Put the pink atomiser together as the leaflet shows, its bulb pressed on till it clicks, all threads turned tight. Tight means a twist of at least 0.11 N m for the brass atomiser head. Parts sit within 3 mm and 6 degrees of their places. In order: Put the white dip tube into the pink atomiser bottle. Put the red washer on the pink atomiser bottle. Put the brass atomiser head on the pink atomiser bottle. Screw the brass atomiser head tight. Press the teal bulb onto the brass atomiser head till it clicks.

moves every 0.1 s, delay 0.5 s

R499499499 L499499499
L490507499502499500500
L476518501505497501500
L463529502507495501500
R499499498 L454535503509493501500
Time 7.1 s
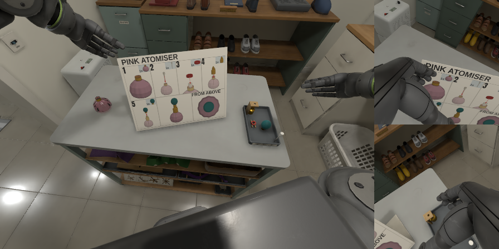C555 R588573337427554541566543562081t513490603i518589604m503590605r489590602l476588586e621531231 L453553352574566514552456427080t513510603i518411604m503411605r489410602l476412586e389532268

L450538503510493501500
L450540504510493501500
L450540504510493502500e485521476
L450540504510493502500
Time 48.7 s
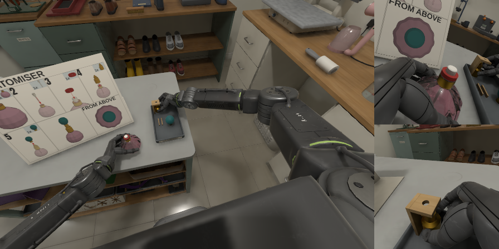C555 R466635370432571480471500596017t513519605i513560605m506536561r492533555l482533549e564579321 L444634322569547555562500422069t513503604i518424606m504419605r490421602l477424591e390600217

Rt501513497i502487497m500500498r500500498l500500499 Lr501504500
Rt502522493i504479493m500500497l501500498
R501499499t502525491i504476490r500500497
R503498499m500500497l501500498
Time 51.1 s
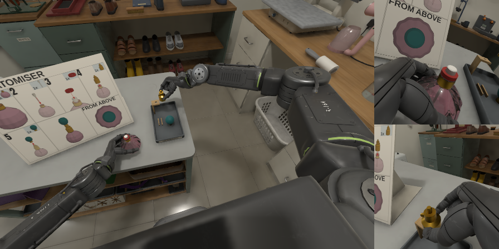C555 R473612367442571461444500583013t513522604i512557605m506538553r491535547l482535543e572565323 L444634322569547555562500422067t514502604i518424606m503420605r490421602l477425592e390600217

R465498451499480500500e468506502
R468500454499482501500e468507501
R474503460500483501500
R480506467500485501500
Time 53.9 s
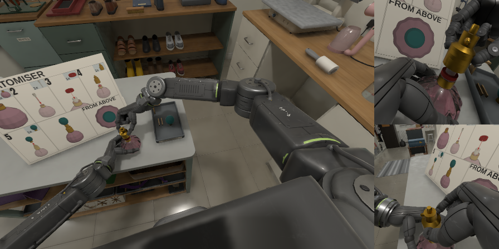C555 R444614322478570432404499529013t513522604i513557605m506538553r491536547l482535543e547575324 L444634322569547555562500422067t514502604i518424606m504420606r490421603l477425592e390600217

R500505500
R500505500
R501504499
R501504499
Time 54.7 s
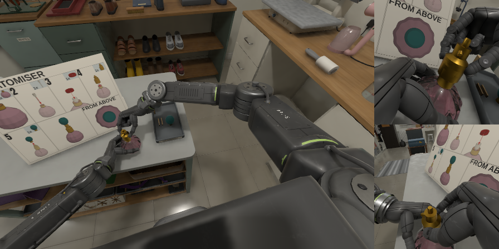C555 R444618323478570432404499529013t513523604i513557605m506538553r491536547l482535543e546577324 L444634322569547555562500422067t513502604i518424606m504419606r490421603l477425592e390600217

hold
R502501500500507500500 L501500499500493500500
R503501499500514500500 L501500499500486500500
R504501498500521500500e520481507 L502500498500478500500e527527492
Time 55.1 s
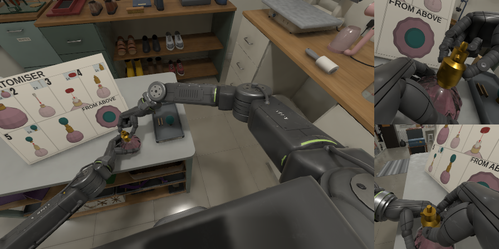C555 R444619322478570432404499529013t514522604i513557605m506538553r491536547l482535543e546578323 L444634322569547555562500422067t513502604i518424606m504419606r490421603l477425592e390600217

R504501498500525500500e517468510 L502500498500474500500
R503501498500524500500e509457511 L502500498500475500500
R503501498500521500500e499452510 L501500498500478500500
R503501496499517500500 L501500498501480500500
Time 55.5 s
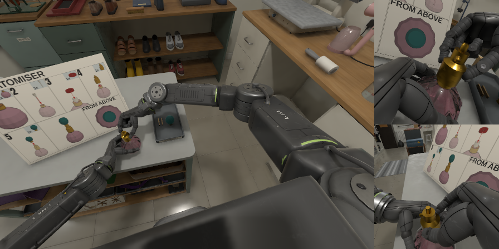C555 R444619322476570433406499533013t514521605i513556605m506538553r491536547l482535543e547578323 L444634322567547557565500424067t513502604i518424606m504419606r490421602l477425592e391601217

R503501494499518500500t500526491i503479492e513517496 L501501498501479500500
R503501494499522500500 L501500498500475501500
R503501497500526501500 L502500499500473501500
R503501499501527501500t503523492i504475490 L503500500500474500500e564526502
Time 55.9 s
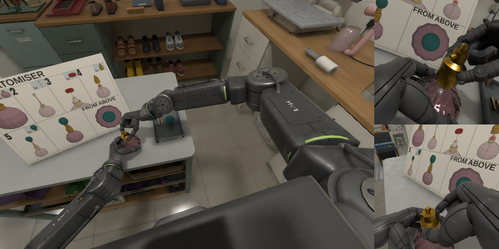C555 R444619323459571443418499558014t514521605i513555605m506538553r491536547l482535543e552568326 L444634322549547573583500444067t513501604i518424606m504419606r490421602l477425592e400610214

R503501501501522501500 L502501501500479500500t499475500r501505500l500501500e558519500
hold
hold
hold
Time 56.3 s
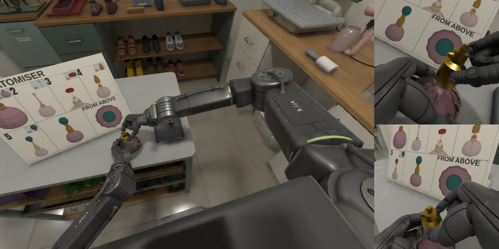C555 R445619321447570452433500574012t512523604i513558605m506538553r491536547l482535543e556568326 L444634322529547583594500467067t512502604i518424606m504419606r490421602l477425592e412618214

hold
R499500500500498500500t501517495i501483494
R499500500500496500500t500505499i500495499
R499500501500494500500t500499500i500501500
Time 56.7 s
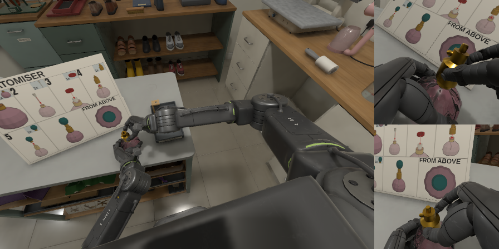C555 R445619322438570466451499587013t513522604i515557605m506538553r491536547l482535543e559584320 L443634322511547587599500488067t513502604i518424606m504419606r490421602l477425592e429625214

R499499501501493499500t500499500i500502500 L500500500500500500500
R498495500506493493500t500499500i500502500 L500500500500506500500
R497490498513492485500t500499500i501502500 L499500500500512500500
R496483496521489475500t499494499i500506500m500499502r500500501l500500501 L499500500500516500500
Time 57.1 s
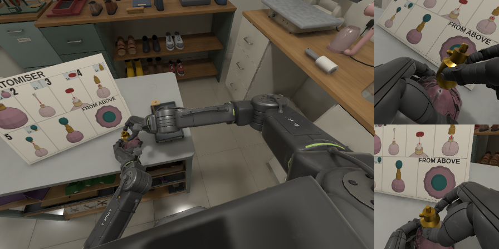C555 R445619322438570465450499587013t513522604i515557605m506538553r491536547l482535543e559585320 L443634322510547588599500488067t513502604i518424606m504420606r490421602l477425592e431625214

R495478495527486468500t499492500i499507500m500499505r500499503e454438517 L499500499500518500500
R494474494531485464500t499494500i498505500r500497504l500498504e446431512 L499500499501518500500
R494474494531483464500t500498500i498502500m500500505r500498505l500499503e443433504 L499500499501518500500
R496479496525474474500m500500505r500499503l501499505e463451500 L499500499500519500500
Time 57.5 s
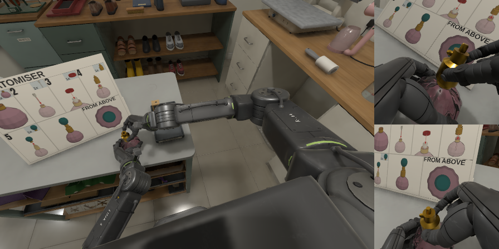C555 R445619322444574463443498582017t513519605i515559605m506538553r491536547l482535543e558580322 L443634322513547587599500485067t513502604i518424606m504419606r490421602l477425592e430625214

R498486497516464485500e487468499 L499500499500519500500e475485499
R500491499507455494500m499499503r500500502l501499502e505481501 L500500500500519500500e465478502
R501494500503451498500l500500501 L501500500500519501500
R501494500501449500500r500500502l500500501 L500500501500519500500t499475499m499509499r501506501
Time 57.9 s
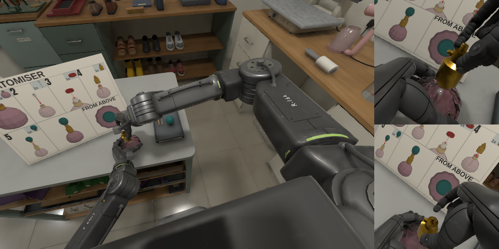C555 R444612321479597484430497572027t512512605i514566606m506537557r491534550l482534545e545562327 L444634322531547583594500465067t513502604i518424606m504420606r490421602l477425592e420621211

R500494500500449501500r500500502l500500501 L500500500500519500500
R500494500499449502500 L499500500500519500500
R500494500498449502500 L500500500500519500500t499475500i498514500m500508500r501504500
R500495500499448501500 L500500500500519500500
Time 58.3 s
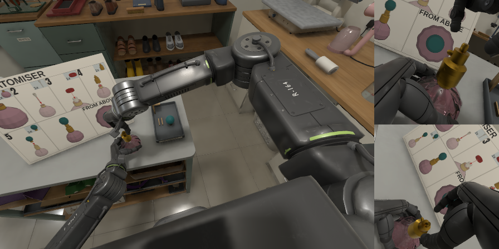C555 R444608321501600500406501535026t513513604i513566606m505537562r491534553l482533549e538549328 L444634322548547574584500446067t513502604i518424606m504420606r490421602l477426592e410616211

R501495499499451501500 L500500500500517500500
R501496498499465501500 L499500500500512500500
R501497498499481501500
hold
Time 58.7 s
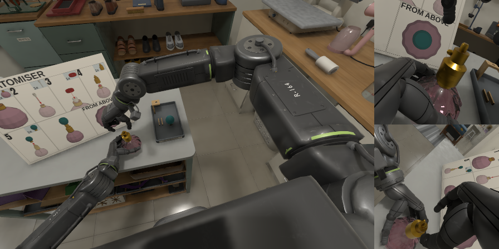C555 R444606321501600501403502476025t513513604i513566606m505536562r492534555l482533550e539550328 L445634322563547562570500429067t514502604i518424606m504420605r490422603l477426592e398608213

L501500499
hold
Lt497475500r501505500
Rt500499500i500501500m500500501
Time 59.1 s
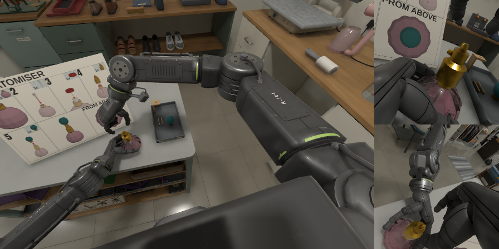C555 R444605321500600500427500432025t513513604i513566606m505536562r492534555l482533550e532558326 L445634322573547550556501417067t514502604i518425606m504420606r490422602l477426592e391600216

Rt500494501i501507501m500501510
Rt500486501i504516501m499510528
Rt500480499i506520499m500535540
Rt500482498i505516497m500547533
Ri504508498m501544516
hold
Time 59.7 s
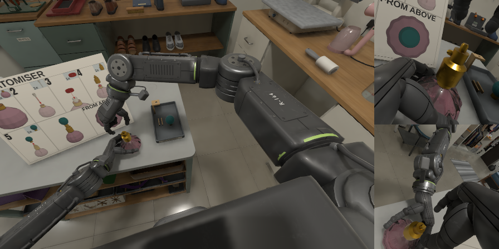C555 R444605321500600500429500429026t513513604i513566606m505536563r492534555l482533550e531559326 L445634322573547549556500417067t514502604i517424606m504420606r490422602l477426592e390600217

Ri501504499m501511500
Rm501504500
hold
R501501499500499500500t500508502i500497501m500497500
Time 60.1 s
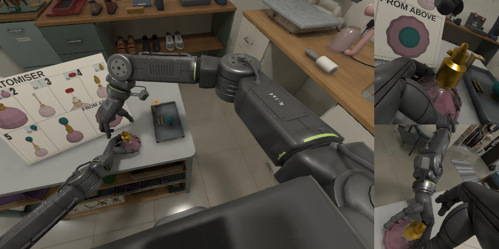C555 R444605321500600500429500429073t513493604i518585606m504572605r492534555l482533550e531559326 L445634322573547549556500417067t514502604i517424606m504420606r490422602l477426592e390600217

R501505500500496500500t500513502i500491501m500491500
R501512500500492500500t500516501i500488501m500489500
R501519500500488500500i500490500m500489500
R501525499500484500500t500508499i500491499m500489499e484511493
R501526499501483501500i500490500m500488500e483508493
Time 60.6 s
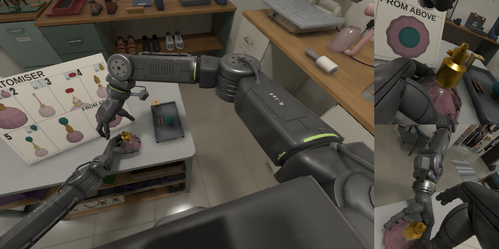C555 R444605321500600500429500429081t512489603i520589605m506589606r492534555l482533550e531559326 L445634322573547549556500417067t514502604i517424606m504420606r490422602l477426592e390600217

R501524499501484501500t500505500i500499500m500496500e481503494
R501520499500486500500t500512499i500499500m500499500r500500499l500500499e482502493
R501515500500489500500t500503500i500498500m500498500r500500501l501500500e485501494
R501509500t500502500m500495500r500500501 Lt496475499i499514499m500508499
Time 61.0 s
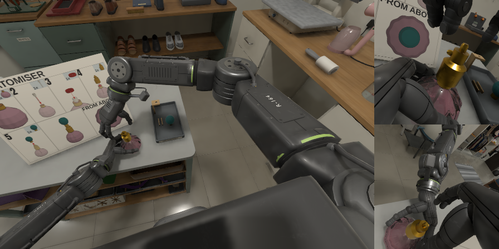C555 R444608321500600500435500424060t513505605i520577606m506579606r492534555l482533550e528561325 L445634322573547549556500417067t514502604i517424606m504420606r490422602l477426592e390600217

Ri500496500r500500501
Rt500505500r500500499
Rt501515498i500494499m500495499r500500498l500500498
Rt500499500i500499500m499500500r500500499l499500500
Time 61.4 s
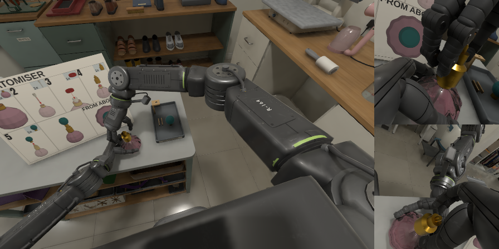C555 R444617321500600500451500413047t513511604i520571606m506570605r492534555l482533550e523563322 L445634322573547549556500417067t514502604i517424606m504420606r490422602l477426592e390600217

Rt500498500i500499500m500499500r500500501
R501499498500501500500i500496500m500496500r500500501l500500501
R501499498500503500500t500498500 L501500499500499500500
R502499499501505500500i500495500m500495500 L501500499500498500500
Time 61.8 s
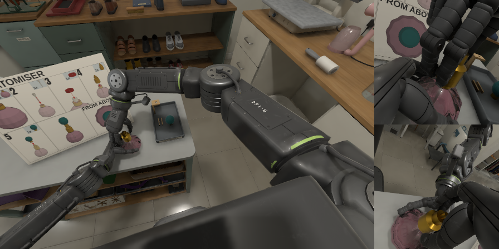C555 R444619321500600500456500410040t513514604i520567606m505566605r492534556l483533550e521563321 L445634322573547549556500417067t513502604i518425605m504420605r490422602l477426592e390599217

R502499499501506500500i500495500m500495500
R502500499500509500500i500496500m500496500 L501500499500497501500
R501500499500514500500i500495500m500495500 L501500499500495501500
R501500500500527500500i500495500m500500501 L501500499500490500500
